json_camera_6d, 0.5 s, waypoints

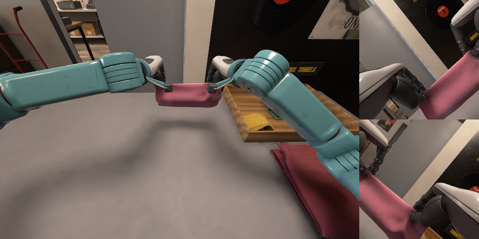R 109 -130 488, -15 30 94, -8 -95 29, 3, tips 17 32 125, 22 50 126, 4 49 126. L -62 -132 490, 15 30 94, -9 95 -29, 0, tips 16 -32 123, 21 -47 124, 5 -45 124. Base. Head 0 43. Camera 1285, 0 -73 -68
{"right": {"position": [0.109, -0.130, 0.488], "rotation": [-0.986, 0.033, -0.166, -0.080, -0.954, 0.288], "gripper": 0.003, "thumb": [0.017, 0.032, 0.125], "index": [0.022, 0.050, 0.126], "middle": [0.004, 0.049, 0.126]}, "left": {"position": [-0.062, -0.132, 0.490], "rotation": [0.985, 0.038, -0.166, -0.085, 0.953, -0.291], "gripper": 0.000, "thumb": [0.016, -0.032, 0.123], "index": [0.021, -0.047, 0.124], "middle": [0.005, -0.045, 0.124]}, "base": [0.000, 0.000, 0.000], "head": [0.000, 0.749]}

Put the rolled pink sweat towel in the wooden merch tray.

{"right": {"position": [0.110, -0.130, 0.489], "rotation": [-0.985, 0.032, -0.167, -0.080, -0.954, 0.289], "gripper": 0.000, "thumb": [0.019, 0.066, 0.109], "index": [0.018, 0.025, 0.113], "middle": [0.005, 0.037, 0.119]}, "left": {"position": [-0.062, -0.132, 0.491], "rotation": [0.986, 0.038, -0.165, -0.085, 0.953, -0.292], "gripper": 0.001, "thumb": [0.019, -0.063, 0.111], "index": [0.018, -0.026, 0.113], "middle": [0.005, -0.037, 0.119]}, "base": [0.003, -0.153, 0.012], "head": [-0.003, 0.749]}
